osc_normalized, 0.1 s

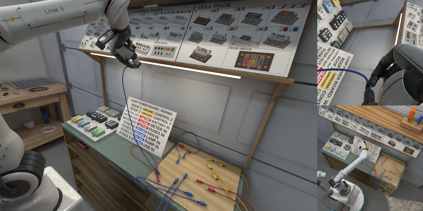R 534 -79 548, 64 -21 -74, 24 97 -7, 0, tips 25 52 154, 26 81 156, 9 64 89, -14 61 79, -31 59 72. Base. Camera 11 -547 662, 78 48 -40, 55 -83 6

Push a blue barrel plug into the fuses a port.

[-0.014, 0.134, -0.075, 0.074, 0.057, -0.008, 1.00, 0.000, 0.000, 0.000, 0.000, 0.000, 0.000, 0.000, 0.000, 0.000, 0.000, 0.000, 0.000, 0.000, 0.000, 0.000, 0.000, 0.000, 0.000]
